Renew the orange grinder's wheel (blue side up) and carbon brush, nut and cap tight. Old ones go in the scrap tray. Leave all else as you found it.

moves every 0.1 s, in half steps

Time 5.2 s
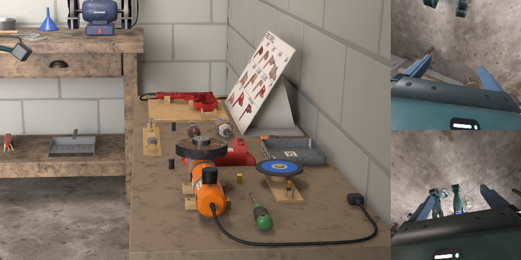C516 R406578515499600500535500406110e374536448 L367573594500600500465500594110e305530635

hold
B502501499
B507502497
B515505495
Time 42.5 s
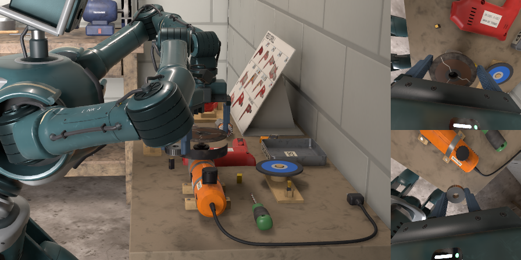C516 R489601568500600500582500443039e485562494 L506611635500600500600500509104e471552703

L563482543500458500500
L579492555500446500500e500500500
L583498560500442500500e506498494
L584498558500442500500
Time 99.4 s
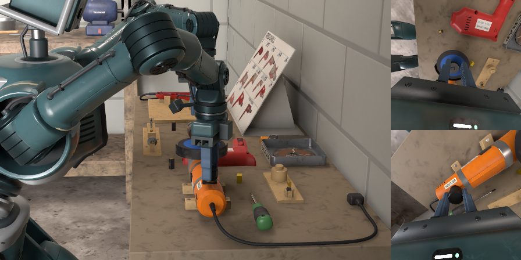C516 R507619579500600500524500597030e482538512 L504601639500600500600500505024e467549704

R500500500498390499500
R500500500498390499500
R500500500498392499500
R500500500498388499500e511522493
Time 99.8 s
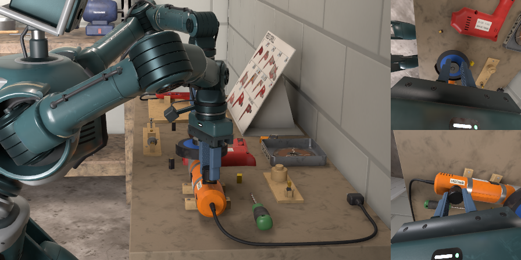C516 R507619579500600501444499583030e485545508 L504601639500600500600500505024e467549704

R500500500498388499500
R500500500498390499500
R500500500497390498500
R500500500498388496500e507518497
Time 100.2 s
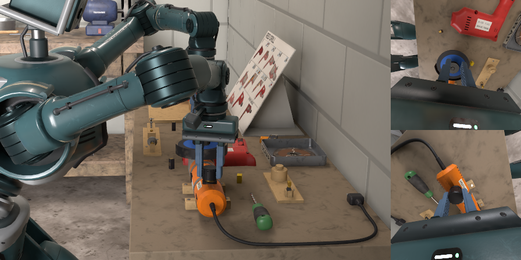C516 R507619579499600500401499513030e487551507 L504601639500600500600500505024e467549704

R500500500499390497500
R500500500499390497500
R500500500499390497500
R500500500499390497500e505514499
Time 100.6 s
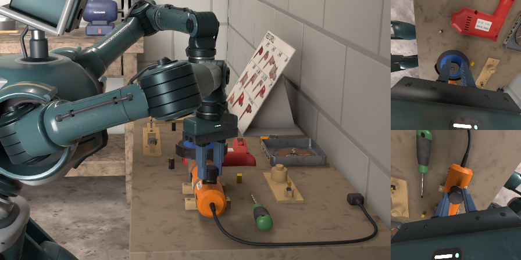C516 R507619579499600500424499435030e489556506 L504601639500600500600500505024e467549704

R500500500499390497500
R500500500499390497500
R500498500499392497500
R500496500499390497500e503510499
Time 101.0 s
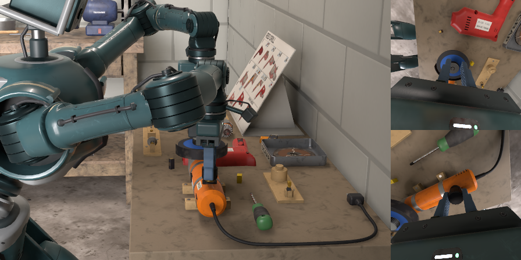C516 R507619579499600500496500400030e490560505 L504601639500600500600500505024e467549704

R500496500499388497500
R500494500499390497500
R500494500499400497500
R500498500500438500500
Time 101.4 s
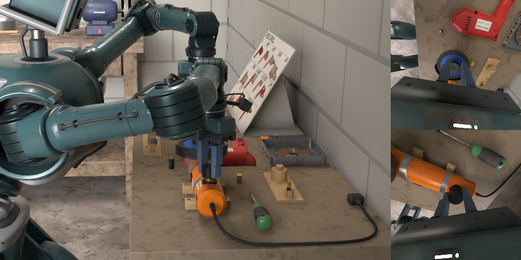C516 R507618579501600500570500429030e491563505 L504601639500600500600500505024e467549704

R500500500499476502500
hold
hold
R500490500
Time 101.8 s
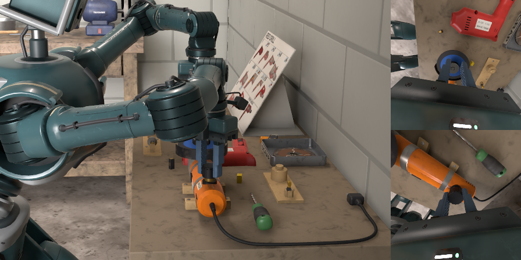C516 R507618579500600500577500437030e491564505 L504601639500600500600500505024e467549704

R500478500 L499500497
R499462497500504500500 L501502482
R498448492500506500500e486468492 L505504461500498500500
R495444474500510500500 L506504436
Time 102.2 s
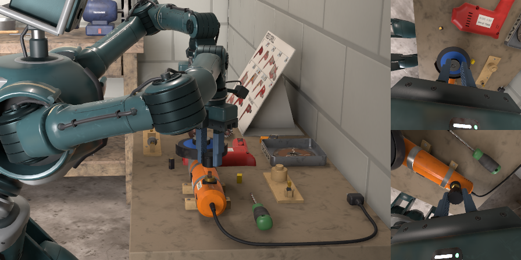C516 R507610578500600500576500435030e490559504 L504602634500600500600500506024e469548701

R490450454500514500500 L507506415
R486466435502516501500 L509508405e547474423
R483482420500518500500 L509508400
R482492410500518500500 L508508402501498498500
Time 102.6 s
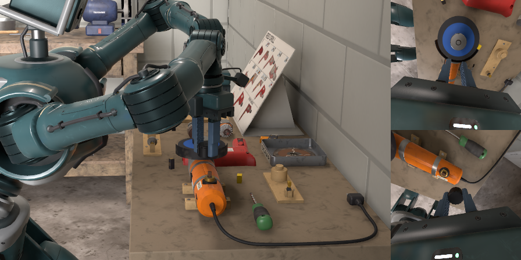C516 R504602564500600500567500426030e482557492 L506603614499600501600501506024e479543685

R481498404500520500500 L508510402
R479500403499520502500 L510510403e532494412
R480500401499520502500 L510512403e526496411
R480500401499520502500 L509514407498498499500e521504415
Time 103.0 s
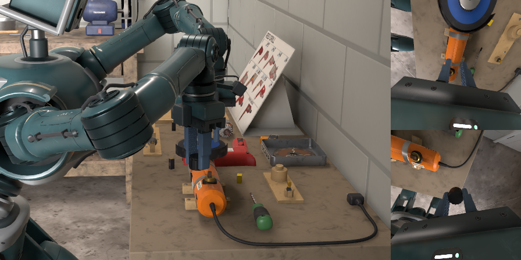C516 R500601543500600501556500417030e468562476 L507606593500600501600500507024e487542665

R480502401500520500500 L508518414e518510420
R480500409500520500500 L505520438e512510442
R481500419497518501500 L504518463
R487500441497512501500 L503512483
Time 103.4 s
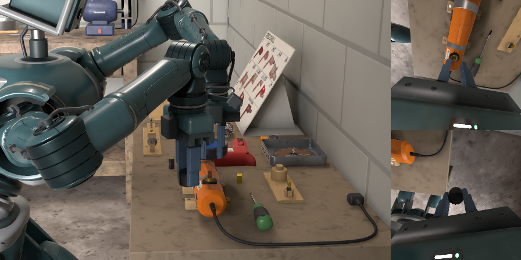C516 R496601525500600501544501410030e452569465 L508609579500600501600500508024e490544651

R493500461500508500500
R497500482
R499500495
L500500500
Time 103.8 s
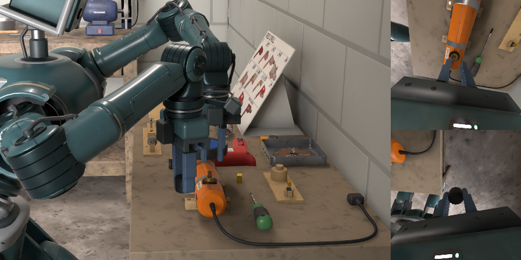C516 R494601517500600500539500408030e447571463 L508610578500600500600500508024e490544650

hold
L498504499
L496518500
L493532500
L496534500500498500500
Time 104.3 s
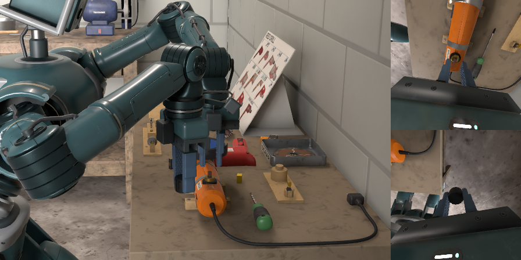C516 R494601517500600500539500408030e447571463 L508614578500600500600500507024e491546650

L498528499
L500516500
L500506500
hold
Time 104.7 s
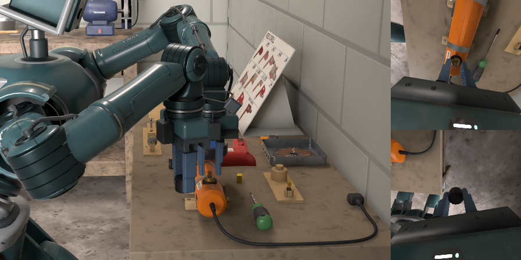C516 R494601517500600500539500408030e447571463 L507618577500600500600500508024e492548650

L500500500500500500476
hold
hold
hold
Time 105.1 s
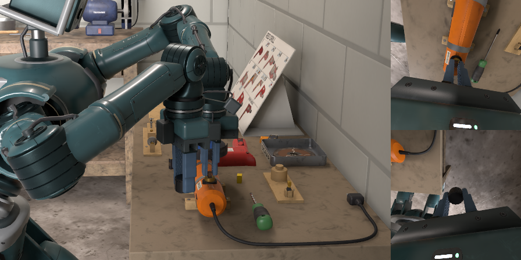C516 R494601517500600500539500408030e447571463 L507618577500600500600500508007e492548650

hold
hold
hold
hold
L500486500
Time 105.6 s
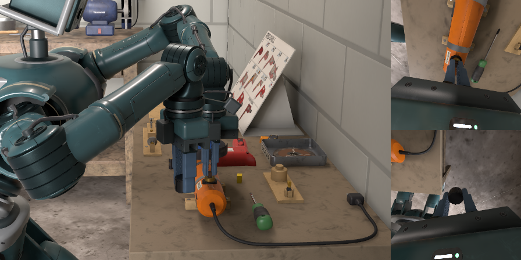C516 R494601517500600500539500408030e447571463 L507618577500600500600500508006e492548650

L502472501
L501460505e489480507
L506458513e487480513
L521468539e492490533
